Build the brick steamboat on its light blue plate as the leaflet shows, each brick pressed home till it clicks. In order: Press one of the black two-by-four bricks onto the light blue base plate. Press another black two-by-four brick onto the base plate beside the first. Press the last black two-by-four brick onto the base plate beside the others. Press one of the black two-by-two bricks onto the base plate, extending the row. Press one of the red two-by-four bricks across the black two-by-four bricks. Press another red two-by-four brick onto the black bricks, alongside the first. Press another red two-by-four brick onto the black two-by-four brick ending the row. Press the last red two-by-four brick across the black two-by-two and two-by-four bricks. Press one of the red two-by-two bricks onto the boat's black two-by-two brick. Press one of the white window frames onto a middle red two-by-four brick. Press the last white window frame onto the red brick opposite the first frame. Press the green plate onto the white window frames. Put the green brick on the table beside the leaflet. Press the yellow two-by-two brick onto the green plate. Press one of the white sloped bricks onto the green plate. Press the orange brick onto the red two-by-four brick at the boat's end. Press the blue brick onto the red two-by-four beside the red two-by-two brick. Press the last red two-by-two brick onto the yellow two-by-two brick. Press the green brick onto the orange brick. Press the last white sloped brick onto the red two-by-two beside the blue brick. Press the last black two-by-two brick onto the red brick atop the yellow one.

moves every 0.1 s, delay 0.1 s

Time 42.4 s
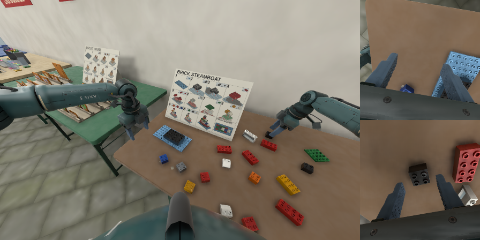C540 R619613361480597513446500416053e617548281 L451599345501600501558499582073e396531298 E500540

L449496457499498501500e456496453
L452496454499498500500
L455496452499498500500
L455497450499498501500
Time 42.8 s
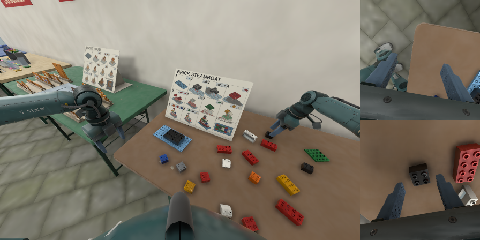C540 R620613361480597513446500416053e617548281 L429596327501600501555499583073e377530278 E500540

L458497451499498501500
L461497454
L469498463
L478499473
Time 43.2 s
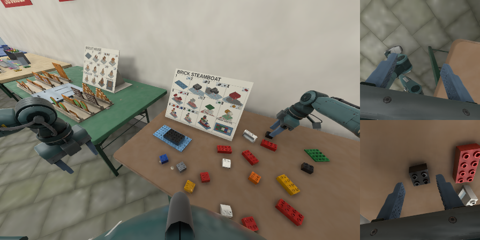C540 R620613361480597513446500416053e617548281 L412595307500600500554499584073e365535251 E500540

L489500486
L496500495
L499500500500499500500
hold
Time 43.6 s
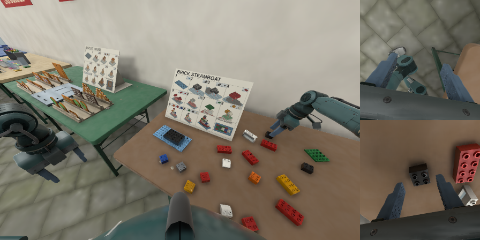C540 R620613361480597513446500416053e617548281 L408595302500600500554500584073e364538240 E500540

R500502500
R500511499
R499519499
R500515499
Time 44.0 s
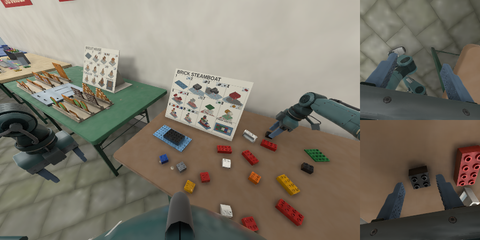C540 R619616360480597513446500416053e617549281 L408595302500600500553500585073e364538240 E500540

R500506500
hold
R500500500500500500468
hold
hold
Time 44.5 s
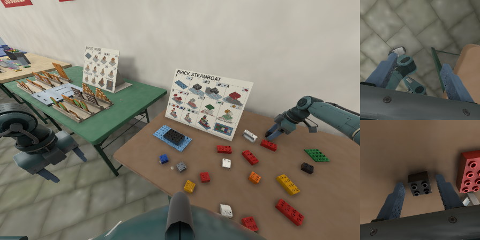C540 R619618360480597513446500416052e616551281 L408595302500600500553500585073e364538240 E500540

hold
hold
hold
hold
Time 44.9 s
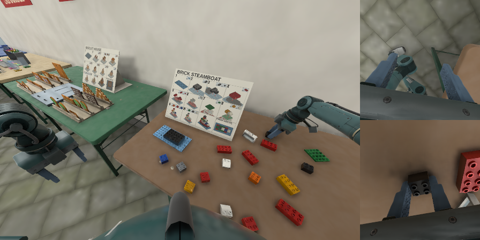C540 R619618360480597513446500416031e616551281 L408595302500600500553500585073e364538240 E500540

hold
R498487499e504490498
R493474497
R478467491
R462470484
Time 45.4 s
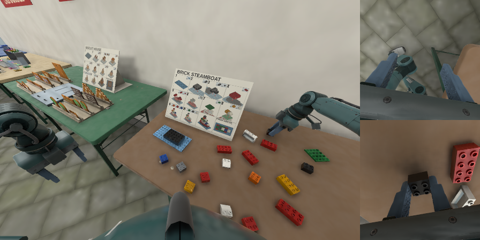C540 R617611359480597513446500416031e618547279 L408595302500600500553500585073e364538240 E500540

R450478480
R443488479499501500500
R439493482
R438494486500501500500e498497504
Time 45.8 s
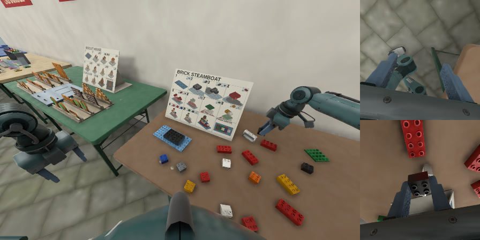C540 R595603351481597513445500416031e623543271 L408595302500600500553500585073e364538240 E500540

R437495490e493496513
R437496494500501501500
R436497500499501501500
R436497504
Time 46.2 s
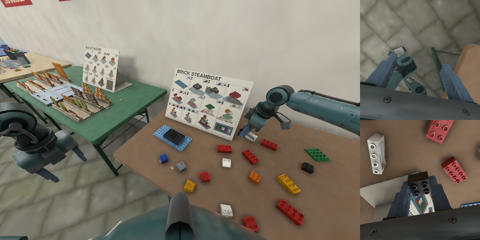C540 R568600348480597514444500417031e621542276 L408594302500600500553500585073e364538240 E500540

R436499508500501500500
R437501512e465501536
R438501514500502501500e460500536
R438500515e457501533
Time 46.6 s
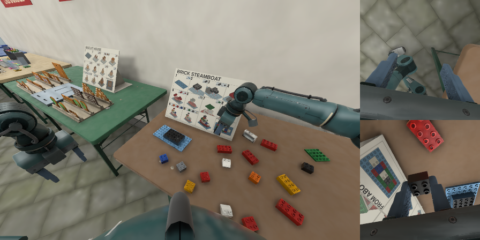C540 R541600352480597513443500418031e608543291 L408594302500600500553500585073e364538240 E500540

R438501514e454502530
R438501514501501500500e450501527
R439501514e446500524
R438501514500501500500
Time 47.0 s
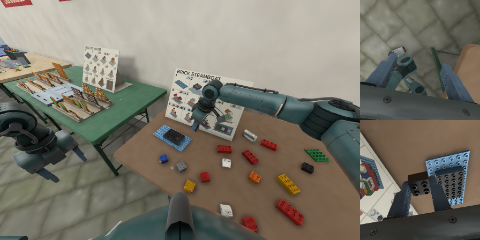C540 R514601358480597514441500419031e588544304 L408594302500600500553500585073e364538240 E500540

R437501515
R439502515
R445513513501501501500
R454524511
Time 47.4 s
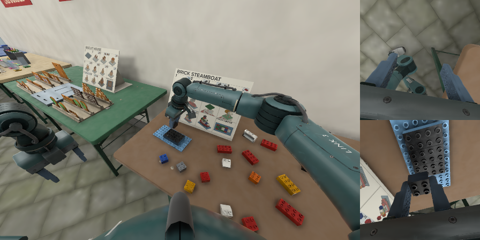C540 R487602364481597513440499420031e561545311 L408594302500600500553500585073e364538240 E500540

R472528507
R489526503
R499517502
hold
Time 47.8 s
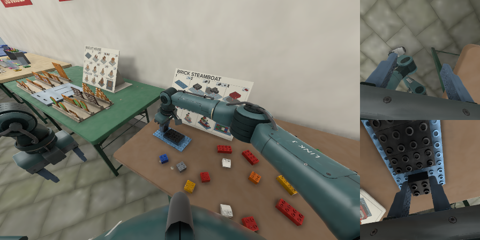C540 R477613366480597514440499420031e545550310 L408594302500600500553500585073e364538240 E500540

hold
hold
R502502499500499499500
R504504498
R504505498e503497502
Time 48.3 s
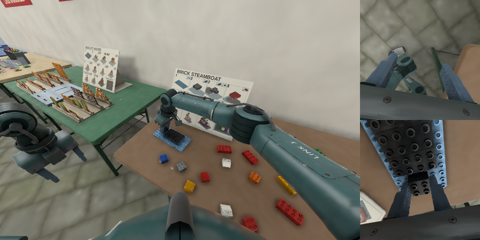C540 R477613366480597514440500420031e544551310 L408594302500600500553500585073e364538240 E500540

R502504499e502497501
R500502500e499501500
R500504500
R500507500
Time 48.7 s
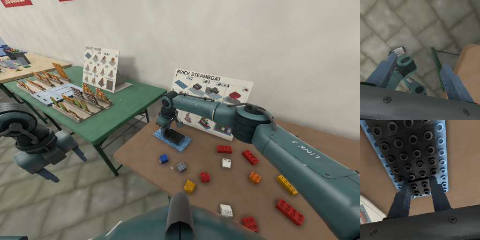C540 R478615366481597514441500420031e546551310 L408594302500600500553500585073e364538240 E500540

R500512499
hold
R500512499
hold
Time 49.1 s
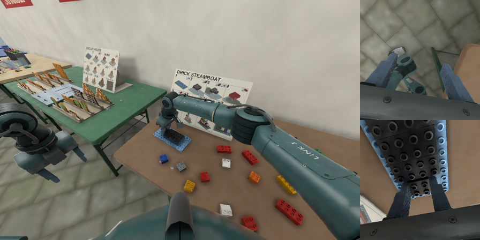C540 R478615367480597515441500420031e545552310 L408595302500600500553499585073e363538241 E500540

hold
R500505499
R500499499
R500498499
hold
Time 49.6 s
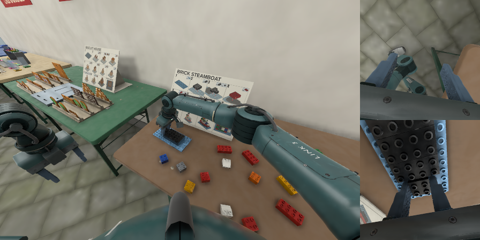C540 R478615366481597514441500420031e546552310 L408595302500600500553500585073e364538240 E500540

R500499500
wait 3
R499501499
R499502499
R500504499
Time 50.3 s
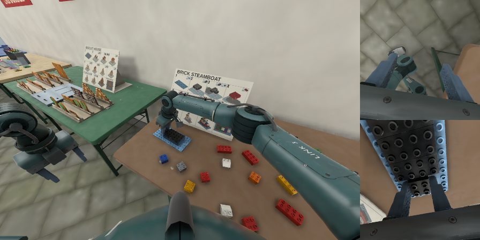C540 R478615366481597514441500420031e546551310 L408594302500600500553500585073e364538240 E500540

R501507500
R501511500
hold
R501511500
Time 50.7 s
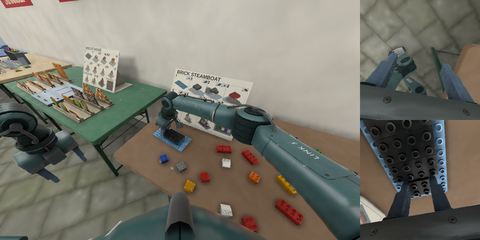C540 R478616366480597515441501420031e546552310 L408594302500600500553499585073e363538241 E500540

hold
hold
R501505500
R501499500
R501498500
